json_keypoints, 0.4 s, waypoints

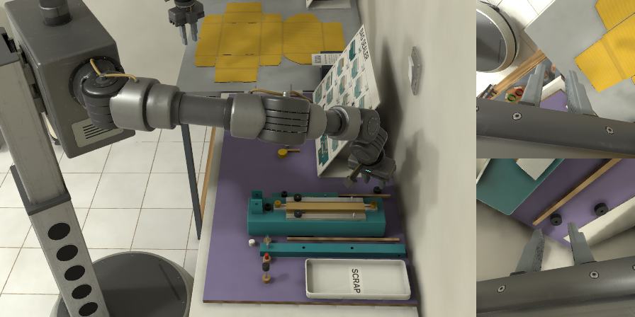R 671 -463 877, 35 18 -92, -46 89 0, 33. L 510 340 985, 0 0 -100, 99 11 0, 28. Base. Camera -154 -1331 1973, 33 68 -65, 88 -48 -6
{"right": {"points": [629.8, -484.5, 987.2, 683.5, -486.5, 876.7, 659.1, -439.3, 876.7]}, "left": {"points": [509.8, 340.0, 1104.7, 534.1, 342.9, 984.7, 486.1, 337.4, 984.6]}, "base": [0.0, 0.0, 0.000]}

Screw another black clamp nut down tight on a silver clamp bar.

{"right": {"points": [645.1, -497.7, 979.5, 700.4, -483.5, 870.6, 664.4, -444.3, 870.5]}, "left": {"points": [510.1, 340.4, 1104.7, 534.4, 343.3, 984.8, 486.4, 337.8, 984.6]}}
